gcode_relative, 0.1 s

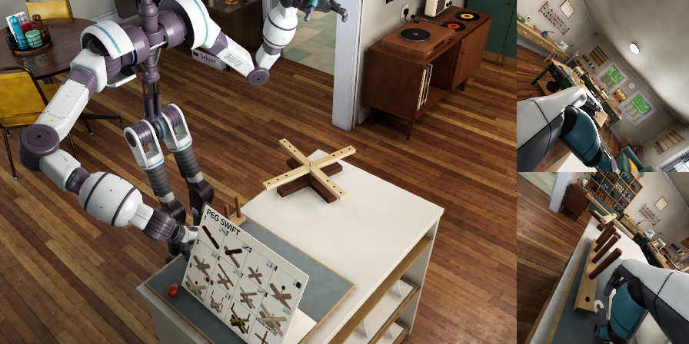R 661 -386 31, 12 -1 -99, 29 96 2, 16, tips 24 33 133, 26 84 135, 8 54 93. L 519 488 561, 68 -72 -12, -73 -68 -2, 119, tips 21 14 152, 30 -130 154, 6 -130 154. Base. Camera 1613 -1044 1329, -54 55 -64, 74 67 -6

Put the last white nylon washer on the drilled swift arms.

T1 G91 G1 X0.0 Y0.4 Z-1.7 A0.0 B0.0 C0.0 S15.8
